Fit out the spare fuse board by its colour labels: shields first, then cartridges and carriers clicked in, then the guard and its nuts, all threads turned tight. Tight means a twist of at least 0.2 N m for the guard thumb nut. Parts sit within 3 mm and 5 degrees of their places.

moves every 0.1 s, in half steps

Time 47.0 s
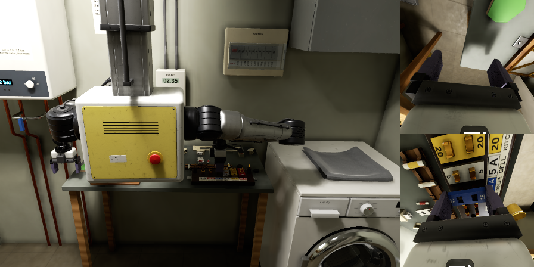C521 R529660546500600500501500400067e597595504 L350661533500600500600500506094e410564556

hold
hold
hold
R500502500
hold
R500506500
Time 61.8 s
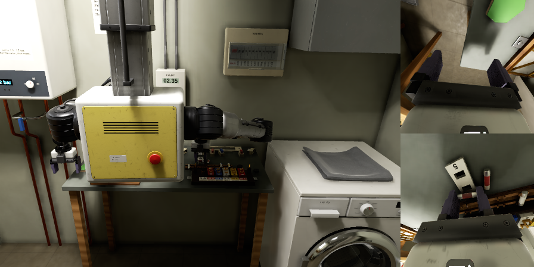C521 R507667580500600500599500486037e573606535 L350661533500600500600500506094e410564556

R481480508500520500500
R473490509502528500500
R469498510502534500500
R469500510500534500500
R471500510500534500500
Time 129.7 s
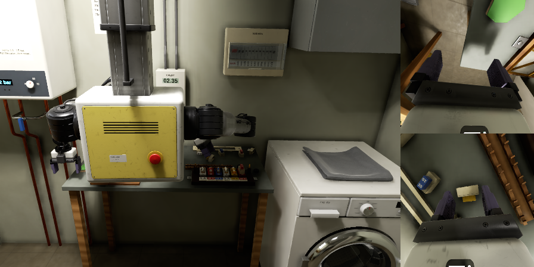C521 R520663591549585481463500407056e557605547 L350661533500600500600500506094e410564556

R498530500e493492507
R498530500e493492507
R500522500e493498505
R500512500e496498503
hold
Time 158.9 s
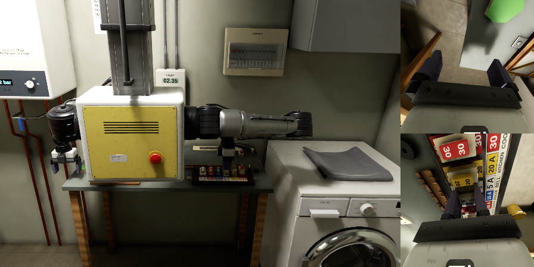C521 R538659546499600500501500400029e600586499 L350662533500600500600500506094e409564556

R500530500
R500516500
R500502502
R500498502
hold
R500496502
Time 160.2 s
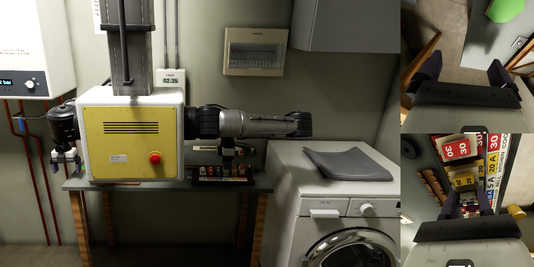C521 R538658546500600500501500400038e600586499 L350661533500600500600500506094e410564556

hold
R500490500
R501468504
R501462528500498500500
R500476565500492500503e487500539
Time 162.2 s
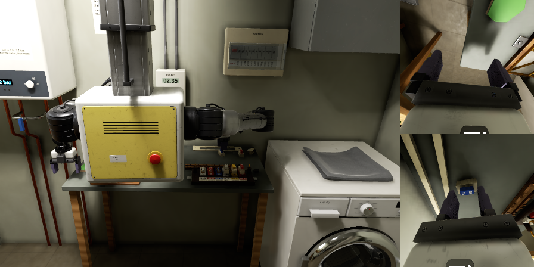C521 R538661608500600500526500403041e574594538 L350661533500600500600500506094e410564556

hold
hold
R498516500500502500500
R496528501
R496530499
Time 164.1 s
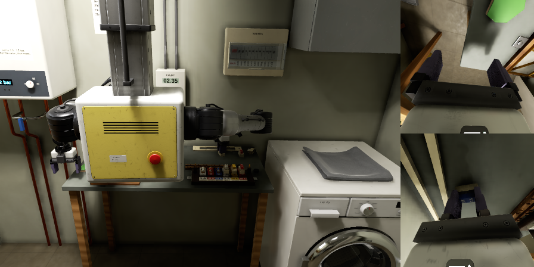C521 R537667608500600500525500403029e573597538 L350661533500600500600500506094e410564556

R499452494
R498432478500504500500e526460487
R493428454500506500500e537460472
R490448427498508500500
R486478407498510500500
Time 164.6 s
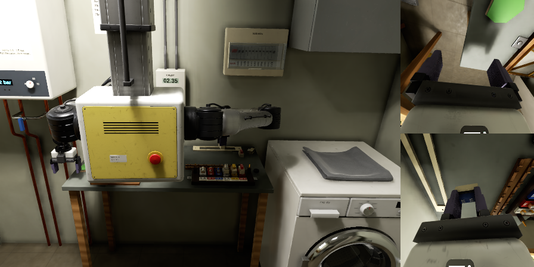C521 R536651599500600501521500402029e581589532 L350661533500600500600500506094e410564556

R484494397498512500500
R484498395498512500500
R486500397500512500500
R484500397500512500500
R484502395498512500500
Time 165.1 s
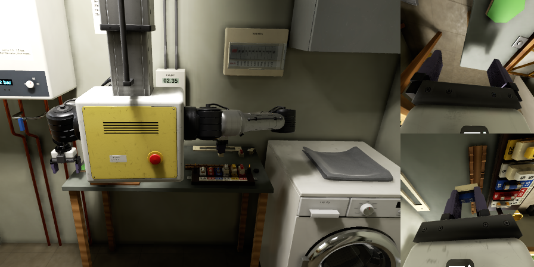C521 R532650571501600501511501401029e592588518 L350661533500600500600500506094e410564556

R484502397498512500500
R485502401500510500500
R487504409500510502500
R489516435498508502500
R496526466498504500500e501502494
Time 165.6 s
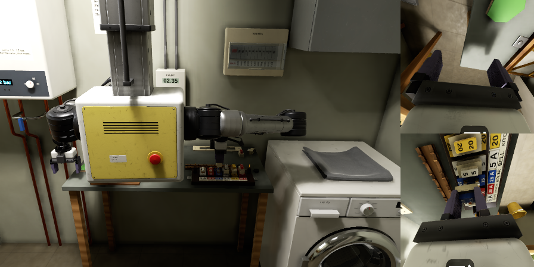C521 R529652547500600500501500400029e597587506 L350661533500600500600500506094e410564556

R498520488
hold
hold
hold
R500504500
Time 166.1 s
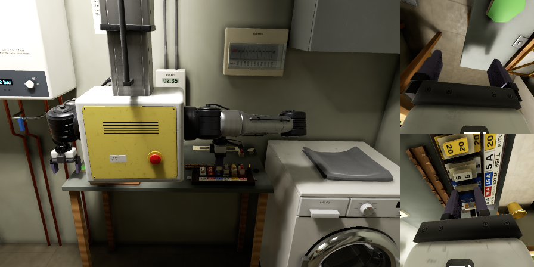C521 R529654546500600500501500400029e597587507 L350661533500600500600500506094e410564556

R498506502
R498508502
R500508500
R500510498
R500512500
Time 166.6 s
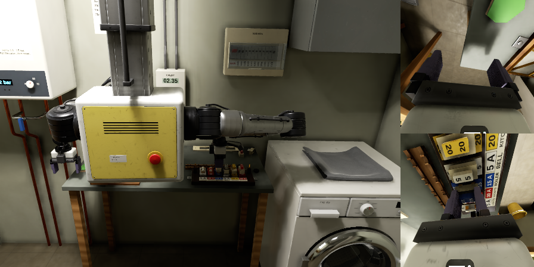C521 R529656546500600500501500400029e597588507 L350661533500600500600500506094e410564556

R500508500
hold
R500500500
hold
R500502500
R500508500
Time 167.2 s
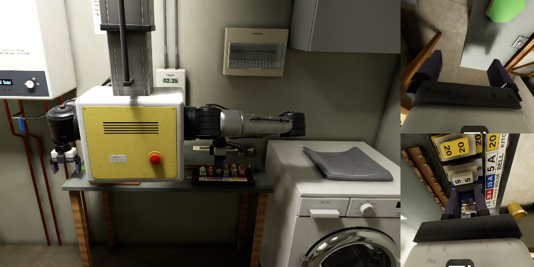C521 R529658546500600500501500400029e597589507 L350661533500600500600500506094e410564556

R500514500
R500518500
R500526498
R500530498
R500532498
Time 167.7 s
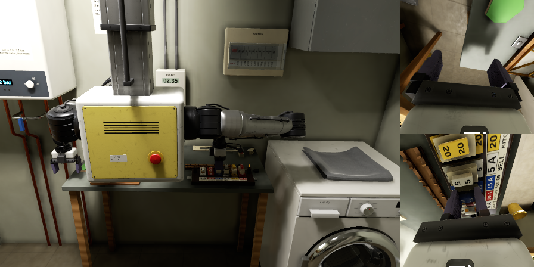C521 R529659546500600500501500400029e597589507 L350662533500600500600500506094e410564556

hold
R500530498
R500516500
R500502500
R500498502
R500496502
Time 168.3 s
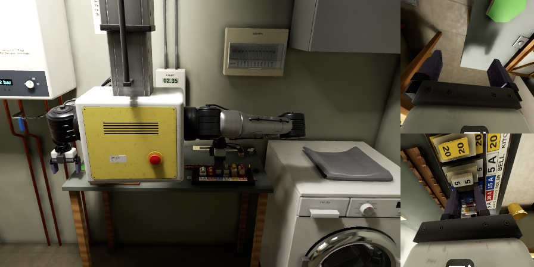C521 R529659546500600500501500400029e597589507 L350662533500600500600500506094e410564556

hold
hold
hold
R500496502500500500510
R500496502500500500509
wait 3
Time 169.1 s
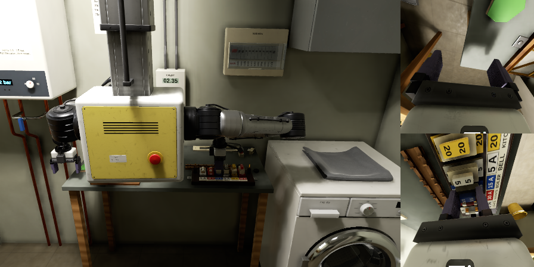C521 R529658546500600500501500400038e597589507 L350661533500600500600500506094e410564556

hold
R502490502
R505466507
R518460529
R541478563500500500503
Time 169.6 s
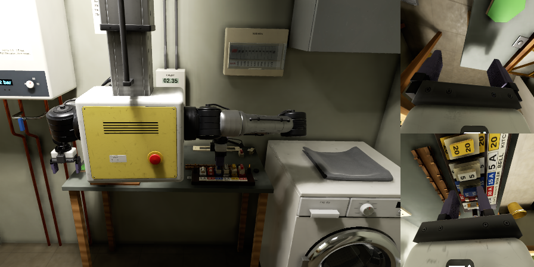C521 R530653549500600500501500400038e597587506 L350661533500600500600500506094e410564556

R555496587
R559500595
R559500595500498500500e489496527
R559500595e486494533
R561500596
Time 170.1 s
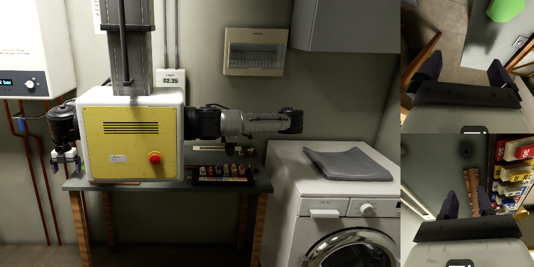C521 R546652573499600500502500400041e595586512 L350661533500600500600500506094e410564556

R561500596
R559500595
R559502595
R555510587
R549522576502498498500
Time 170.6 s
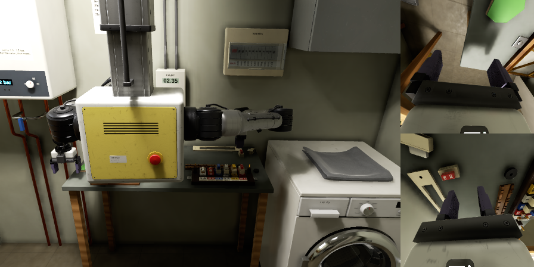C521 R561653599499600500502500400041e588588524 L350661533500600500600500506094e410564556

R535534556
R518542529
R506538509
R502520500500500500500
R500504500
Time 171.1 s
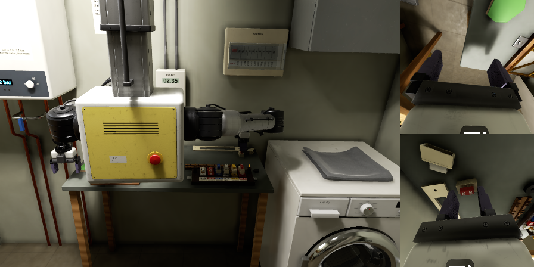C521 R566661606500600500503500400041e583592530 L350661533500600500600500506094e410564556

hold
hold
R498516500
R498530500
R496530501
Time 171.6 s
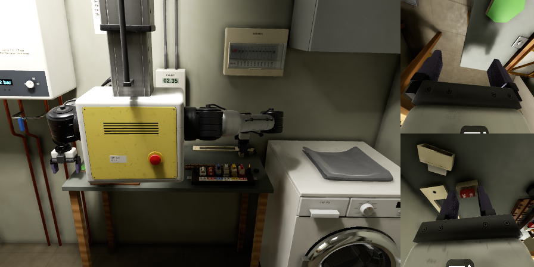C521 R566664607500600500503500400041e582594530 L350661533500600500600500506094e410564556

R498522498
hold
R502504500
hold
R500500500500500500479
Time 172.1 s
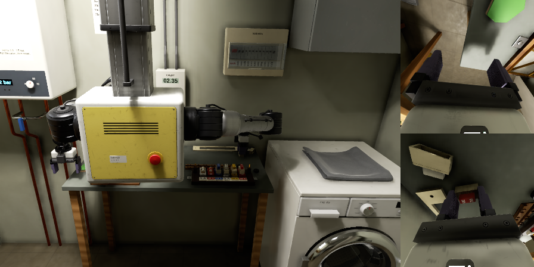C521 R566667607500600500503500400041e581595531 L350661533500600500600500506094e410564556

hold
R500500500
hold
hold
hold
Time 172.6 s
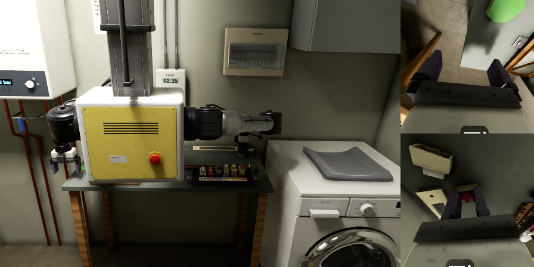C521 R566667607500600500503500400029e581595531 L350661533500600500600500506094e410564556

R500486500
R498464498
R492438489
R481422475
R467428455
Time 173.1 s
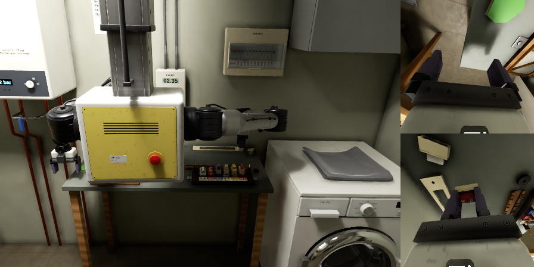C521 R564655604500600500503500400029e585590527 L350661533500600500600500506094e410564556

R451446436
R441466424
R436480421498502500500e524480465
R435490419e520486468
R435496419
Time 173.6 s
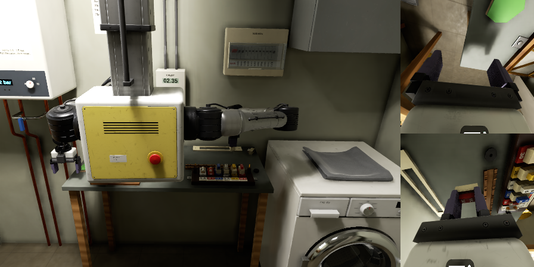C521 R547646582500600500502500400029e592584517 L350661533500600500600500506094e410564556

R435502415
R433502417
R433502417
R435502417500502500500
R437502416
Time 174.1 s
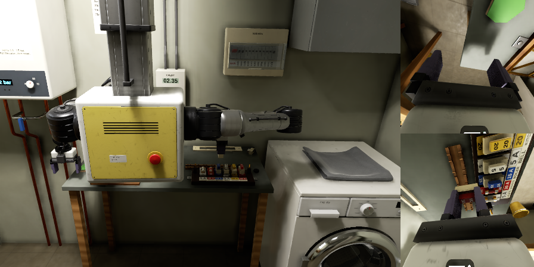C521 R532646562500600500501500400029e595585512 L350661533500600500600500506094e410564556

R437504418
R444514431
R460528451
R476538470
R489536486e494508509
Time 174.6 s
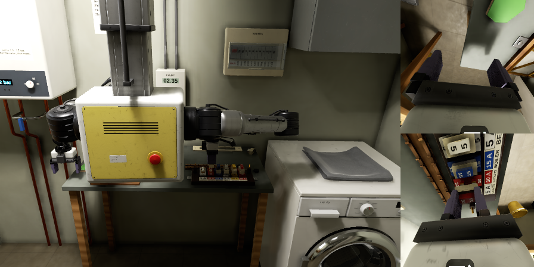C521 R519652546500600500501500400029e593590514 L350661533500600500600500506094e410564556

R497524496e497504505
R500510502
hold
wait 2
R500502500
R500504500
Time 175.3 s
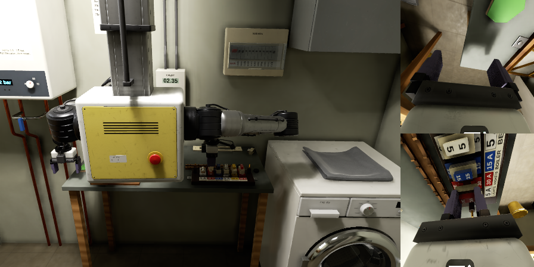C521 R519655546500600500501500400029e593590515 L350661533500600500600500506094e410564556

R500506500
R500508500
R500512500
R500514500
hold
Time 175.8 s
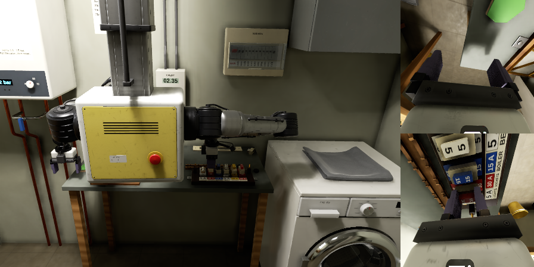C521 R519657546500600500501500400029e592592515 L350661533500600500600500506094e410564556

R500502500
hold
hold
R500508500
R500516500
R500520498
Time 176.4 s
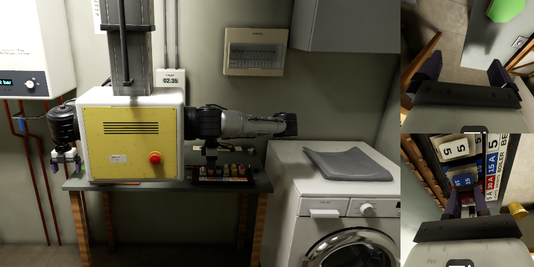C521 R519658546500600500501500400029e592592515 L350661533500600500600500506094e410564556

R500524498
R500530498
R500532498
hold
R500530498
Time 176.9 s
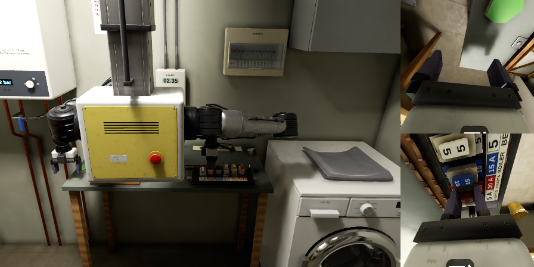C521 R519659546500600500501500400029e592592515 L350662534500600500600500506094e410564556

R500516498
R500502500
R500498500
R500496500
hold
hold
